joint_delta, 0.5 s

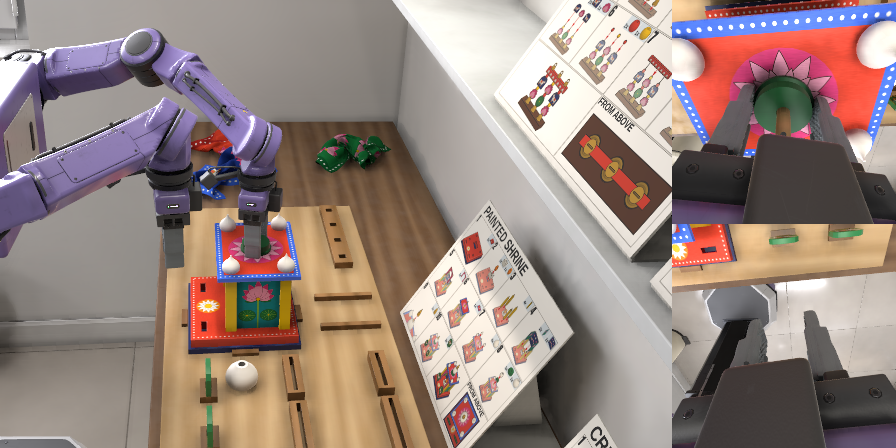R joints 139 67 60 115 -28 -119 75, 427 -292 299, 1 -1 -100, 17 -98 1, 39. L joints 111 -7 60 56 -27 -91 71, 556 -69 184, 1 0 -100, -18 -98 0, 56. Torso joints 770. Base. Camera 563 -1438 1012, 9 86 -50, 100 -7 6

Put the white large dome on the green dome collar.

R499500500500499501499537 L518502506498520478506514 B500500500
